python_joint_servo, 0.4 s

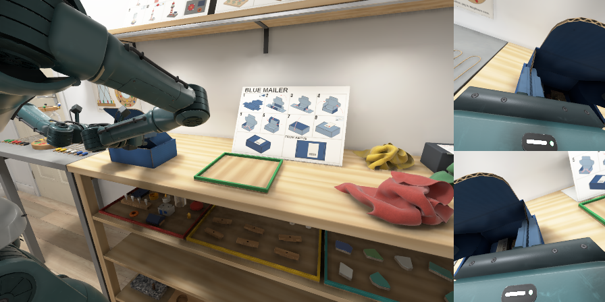R joints 64 15 -113 112 -21 -106 114, 456 -25 124, 98 -5 -17, -7 -100 -7, 2. L joints 61 43 -113 125 -32 -95 114, 454 160 122, 98 7 -17, 8 -99 6, 2. Torso joints 435. Base. Camera -132 -590 321, 86 39 -34, 40 -91 -3
right.servo_j([1.115, 0.265, -1.971, 1.952, -0.360, -1.857, 1.981])
right.gripper.move(0.002)
left.servo_j([1.073, 0.743, -1.976, 2.179, -0.555, -1.654, 1.988])
left.gripper.move(0.002)
torso.move(0.435)
base.move(0.000, 0.000, 0.000)

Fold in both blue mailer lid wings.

right.servo_j([1.118, 0.270, -1.968, 1.967, -0.337, -1.837, 1.966])
right.gripper.move(0.019)
left.servo_j([1.076, 0.739, -1.973, 2.182, -0.536, -1.642, 1.977])
left.gripper.move(0.000)
